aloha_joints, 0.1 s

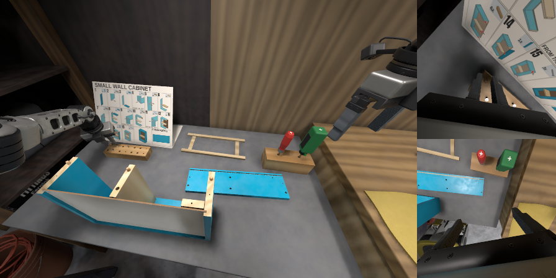R joints 121 73 -99 114 107 -105 -153, 360 -330 341, 0 0 -100, 26 -97 0, 109. L joints 78 39 -110 31 -74 52 14, 599 483 55, 25 10 -96, 38 -93 1, 20. Torso joints 465. Base. Head 0 44. Camera 123 0 541, 72 0 -70, 0 -100 0
[1.358, 0.687, -1.925, 0.549, -1.290, 0.912, 0.245, 0.18, 2.114, 1.277, -1.735, 1.989, 1.859, -1.834, -2.666, 0.99, 0.465, 0.000, 0.000, 0.000, 0.000, 0.770]

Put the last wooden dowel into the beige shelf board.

[1.357, 0.686, -1.924, 0.546, -1.290, 0.912, 0.244, 0.18, 2.114, 1.276, -1.735, 1.988, 1.859, -1.834, -2.666, 0.99, 0.465, 0.000, 0.000, 0.000, 0.000, 0.769]
